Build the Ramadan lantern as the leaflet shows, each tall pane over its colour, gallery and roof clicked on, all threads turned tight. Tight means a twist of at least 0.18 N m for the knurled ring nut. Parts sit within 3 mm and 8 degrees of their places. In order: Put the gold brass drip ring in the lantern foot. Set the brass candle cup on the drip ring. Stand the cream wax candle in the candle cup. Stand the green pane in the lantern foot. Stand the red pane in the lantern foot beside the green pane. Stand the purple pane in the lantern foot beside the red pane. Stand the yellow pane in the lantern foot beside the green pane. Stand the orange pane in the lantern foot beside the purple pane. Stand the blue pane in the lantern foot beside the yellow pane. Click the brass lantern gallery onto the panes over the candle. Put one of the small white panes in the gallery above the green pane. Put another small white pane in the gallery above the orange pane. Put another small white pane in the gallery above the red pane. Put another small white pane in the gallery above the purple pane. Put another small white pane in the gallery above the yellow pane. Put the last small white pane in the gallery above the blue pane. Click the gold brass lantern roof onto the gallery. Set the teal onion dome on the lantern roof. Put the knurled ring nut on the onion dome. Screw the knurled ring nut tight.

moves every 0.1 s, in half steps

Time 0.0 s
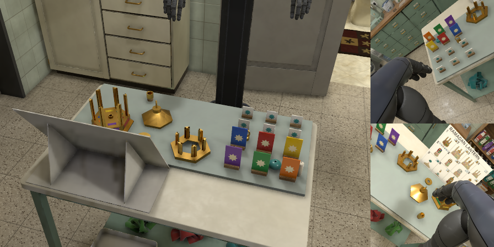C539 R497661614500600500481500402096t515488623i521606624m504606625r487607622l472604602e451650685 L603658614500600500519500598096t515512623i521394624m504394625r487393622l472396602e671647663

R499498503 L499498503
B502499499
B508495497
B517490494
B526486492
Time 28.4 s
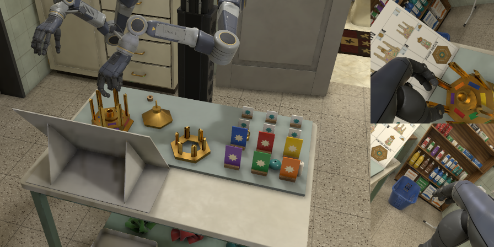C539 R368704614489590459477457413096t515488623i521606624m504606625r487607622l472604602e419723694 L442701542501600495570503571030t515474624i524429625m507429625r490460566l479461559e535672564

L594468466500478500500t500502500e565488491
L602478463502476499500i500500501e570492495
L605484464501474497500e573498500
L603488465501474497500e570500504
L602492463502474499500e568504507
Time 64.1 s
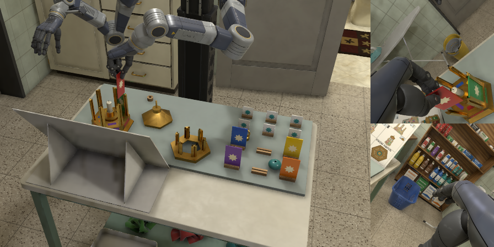C539 R368704614489590459477457413096t515488623i521606624m504606625r487607622l472604602e419723693 L448686543489599490596508472000t515458624i524447626m506446624r490457556l478458551e545665562

hold
hold
hold
L503504501501496502500
L503508501501492502500
L504510500501492502500
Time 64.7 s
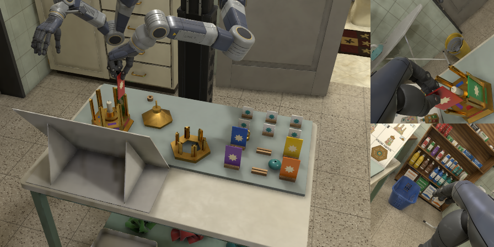C539 R368704614489590459477457413096t515488623i521606624m504606625r487607622l472604602e419723693 L448688543489599490597509475000t515458624i524447626m506446624r490457556l478458551e547666562

L504510500
L504508502500498500500
L502506503
L501506502
L503508501
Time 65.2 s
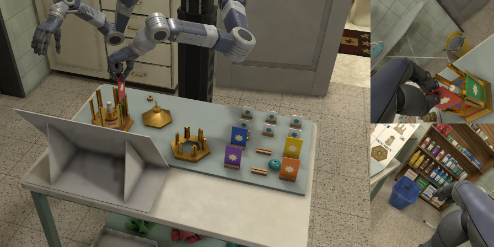C539 R368704614489590459477457413096t515488623i521606624m504606625r487607622l472604602e419723693 L448690543489599490597509477000t515458624i524447626m506446624r490457556l478458551e547668563

L503506505
L504504507
L503504501506500499500
L501506494511500498500
L499510491512500497500
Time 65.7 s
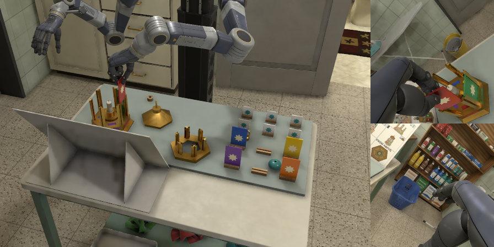C539 R368704614489590459477457413096t515488623i521606624m504606625r487607622l472604602e419723693 L449692543490599495597509477000t515458624i524447626m506446624r490457556l478458551e546669563

L499512491514500496500
L500506496
hold
hold
L503508498502500499500
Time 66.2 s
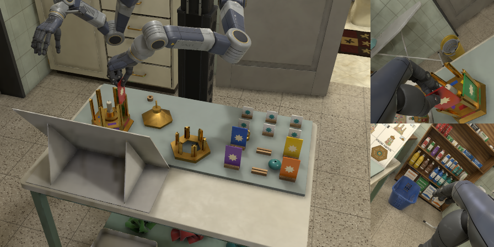C539 R368704614489590459477457413096t515488623i521606624m504606625r487607622l472604602e419723693 L448694542491600500597508478000t515458624i524447626m506446624r490457556l478458551e544669563

L502522496504500500500
L501536497
L500542500
L502546503e505522504
L504546502t509455468i492528484e507518503
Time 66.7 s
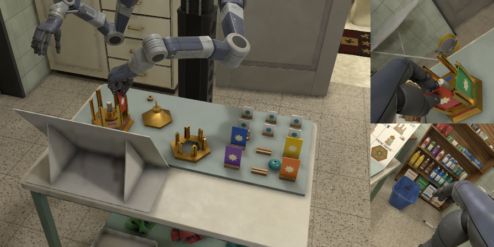C539 R368704614489590459477457413096t515488623i521606624m504606625r487607622l472604602e419723694 L448705541492600502597509478000t515458624i524448626m506446624r490457556l478458551e544674564

L503542501
L503534501
L504526502
L504516502
L503508501
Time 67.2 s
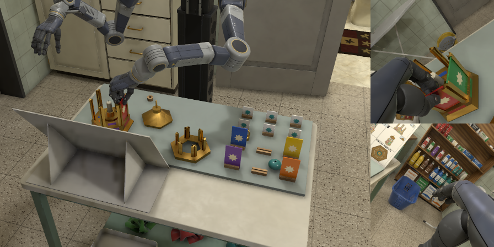C539 R368704614489590459477457413096t515488623i521606624m504606625r487607622l472604602e419723694 L448712541492600502597509478000t515458624i524447626m506446624r490457556l478458551e545678565

L503504501t506464479i494522489m498518490
L501502502t502486495i498508497m499506497
L501502502t500501500i500499500m500499500
Lt500502500i499498500m500498500
Lt500502499i500497499m500497499
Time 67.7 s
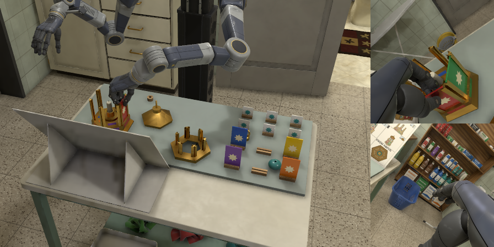C539 R368704614489590459477457413096t515488623i521606624m504606625r487607622l472604602e419723694 L448713541492600502597509478001t515461624i524445626m506444625r490457556l478458551e544679565

Lt500503499i500496499m500496499
Lt500511499i500490499m500490500r500500503l501502503
Lt500510500m500492501r500501504l501503504
L504498502t500507501i500495500m500496501r500502507l500501504
Lt500502501r500501504l500501502
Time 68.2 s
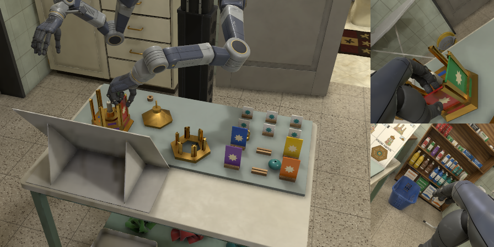C539 R368704614489590459477457413096t515488623i521606624m504606625r487607622l472604602e419723694 L448713541492600502597509478021t515471624i524436625m506435625r490459562l478460555e544679565

L503494501r500499503l500500502
L503488501r500500502
L501476502r500500502l500500502
L502462503t500499500i500499500r500501503l501501503
L509460499500496500500t500497499i499500500m500501499r500501502
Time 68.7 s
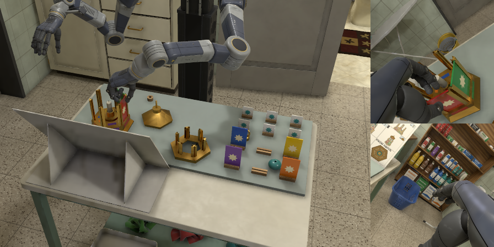C539 R368704614489590459477457413096t515488623i521606624m504606625r487607622l472604602e419723694 L448707541492600502597509478020t515471624i524435625m506436625r490459566l478461558e544677564

L519468493500492500500t501490497i499504499m500505498r500500499l501500500
L537476484500484500500t500496499i500501500m500502500r500501500l500500501
L557484474499476498500t501490497i500504499m500504499r500500498l500499499e551492499
L572488465501468497500t501484494i499508497m499507497r500500497l500500497e565490502
L581492460501464497500t499505502i500498501m500499501r500500501l500500501
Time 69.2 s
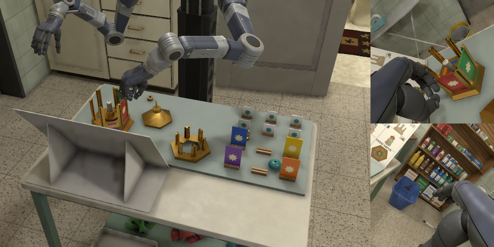C539 R368704614489590459477457413096t515488623i521606624m504606625r487607622l472604602e419723694 L462702534493600500600507500000t516455619i523443623m506443622r490460563l478461557e555674564

L584496460501464497500t499512504i501496502m500495502l500500502
L582498461499464498500r500500502l500500502
L581498460499462498500r500500501e562496516
L581500460502462499500
L584500460502464499500
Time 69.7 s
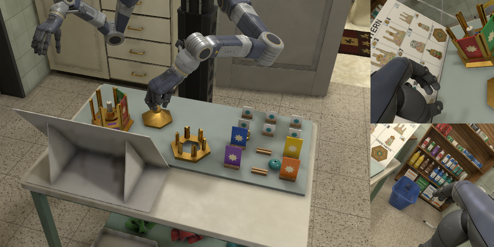C539 R368704614489590459477457413096t515488623i521606624m504606625r487607622l472604602e419723694 L484702522494600499594506535017t515469624i524437625m506437625r490460566l478461559e573675568

L584502460501464497500
L581504460501462497500e542494519
L579504461501462497500e539492518
L581504460501464497500e535496518
L583506459501464497500e529498517
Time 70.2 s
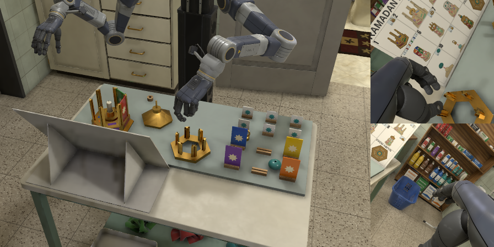C539 R368704614489590459477457413096t515488623i521606624m504606625r487607622l472604602e419723694 L506704510497600498576503565017t515470624i524437625m506437625r490460566l478461559e585674574

L583506459502462499500e526496515
L582506461502462499500e523498514
L582508461501464497500e519496512
L581510460501464497500e515494509
L577512462502464499500e511496507
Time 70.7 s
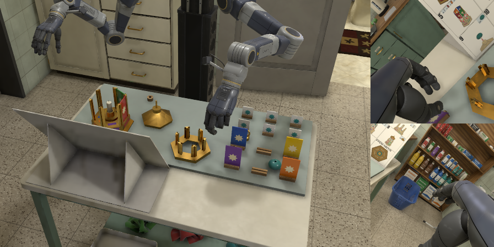C539 R369704614489590459477457413096t515488623i521606624m504606625r487607622l472604602e419723693 L528706498499600499549501587017t515470624i524437625m506437625r490460566l478461559e592674578

L574514464502466499500e509498506
L564514470501470497500e504500502
L549516477501478497500e500502500
L531518486500486500500e501504502
L515518493
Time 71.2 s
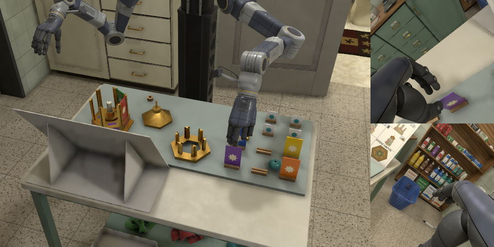C539 R369704614489590459477457413096t515488623i521606624m504606625r487607622l472604602e419723694 L541711491499600500529500596017t515470624i524437625m506437625r490460566l478461559e593674579

L504512500
hold
hold
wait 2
L499498503500498500500
L497498502
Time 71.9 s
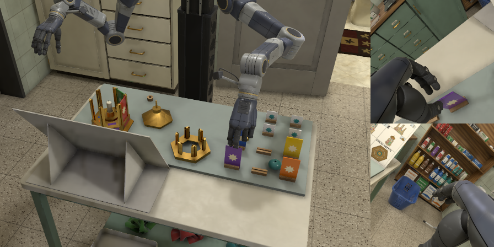C539 R369704614489590459477457413096t515488623i521606624m504606625r487607622l472604602e419723694 L541712491499600500528500596017t515470624i524437625m506437625r490460566l478461559e593675579

hold
hold
L501502502
L500512504499502498500
L500524504
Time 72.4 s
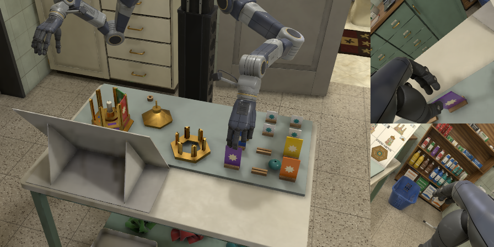C539 R369704614489590459477457413096t515488623i521606624m504606625r487607622l472604602e419723694 L541714491500600500529500596017t515470624i524437625m506437625r490460566l478461559e593675579

L499534503
L501536502t500495500i500504500m500504500
L501528502t500494500i500505500
L501516502i500506500m500504500
L501508502t500495500i500506500m500504500
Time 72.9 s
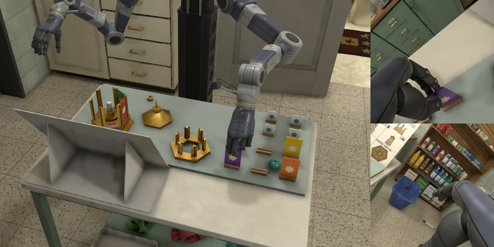C539 R369704614489590459477457413096t515488623i521606624m504606625r487607622l472604602e419723694 L541721491500600500529500596008t515464624i524442626m506440625r490460566l478461559e592680580

Lt500496500i500506500m500504500
L501500502t500496500i500506500m500505500
Lt500495500m500505500
Lt500500499i499501499m500505500
Lt501489496i498507497m500503498r500500499
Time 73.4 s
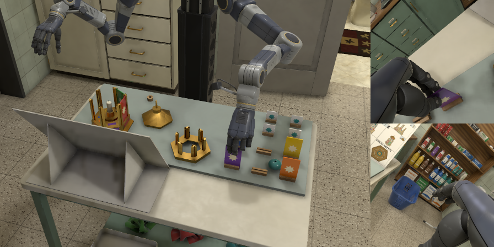C539 R368704614489590459477457413096t515488623i521606624m504606625r487607622l472604602e419723694 L541722491500600500529500596000t515462625i524447626m506447626r490460566l478461559e592680581

L499498503t504469485i495516493m499511493r500500497l501500498
L499492503t507454471i493524488m498519487
L501484502t508452467i493528485m498522485r500500497l501499497
L501474502i495528484r500500497
L496466505r500500497l501500498e504476495
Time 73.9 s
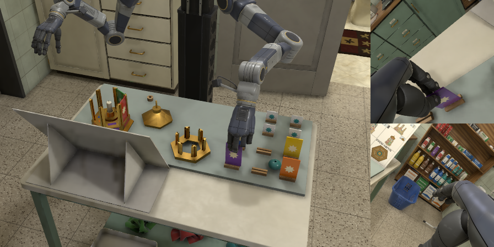C539 R369704614489590459477457413096t515488623i521606624m504606625r487607622l472604602e419723694 L541718491500600500529500596000t515459624i524448626m506447624r490460562l479460556e593679580

L480450513500498500500r500500497l500500498
L462436519499494503500i493526485r500500497l500500498
L439436526499490503500
L423444531499488503500r500499498l500499498
L413452535499488503500e469472472
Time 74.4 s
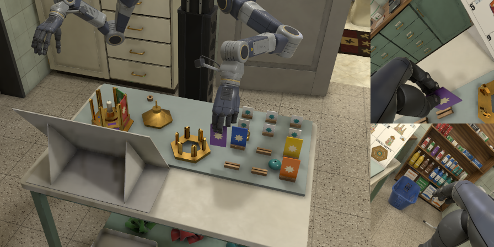C539 R369704614489590459477457413096t515488623i521606624m504606625r487607622l472604602e419723694 L526703497498600499522501598000t515459624i523448626m506447624r490460558l479459553e590671576

L412458536499486503500e463472471
L411462538499486503500r500499498l500499498e454470467
L411464538498486504500e447474467
L409468539498486504500e441478468
L406472539498486504500r499498499e434478470
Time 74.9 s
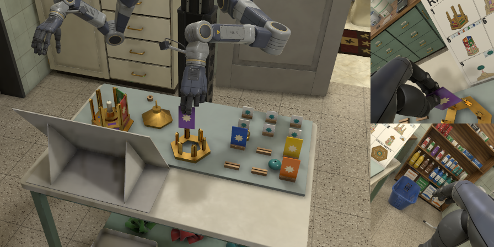C539 R368704614489590459477457413096t515488623i521606624m504606625r487607622l472604602e419723694 L501694507495600497508504600000t515459624i523448626m506447624r490459556l478458551e578664568

L406474539499486503500e423476470
L408476541499486503500e419480475
Re497498499 L408476538498484504500e415478480
L406478539498484504500e411478485
L408480541498486504500e405482490
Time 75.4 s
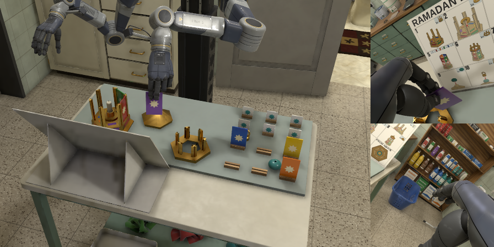C539 R368704614489590459477457413096t515488623i521606624m504606625r487607622l472604602e419723694 L475687518493600494494505600000t515459624i523448626m506447624r490457556l478458551e555658562

L406480542498486504500e405482498
L408486541498486504500e397482505
L406488539497486502500e395486513
L413490537497486502500e399490520
L420492535498486504500e410486525
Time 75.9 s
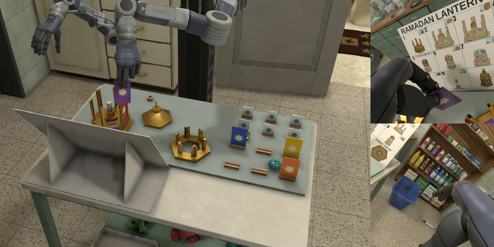C539 R368704614489590459477457413096t515488623i521606624m504606625r487607622l472604602e419723694 L449684528491599491480507598000t515459624i523448626m506447624r490457556l478458551e528653565

L436500530498490504500
L453504522497492502500
L475510513
L491512505
L499508503
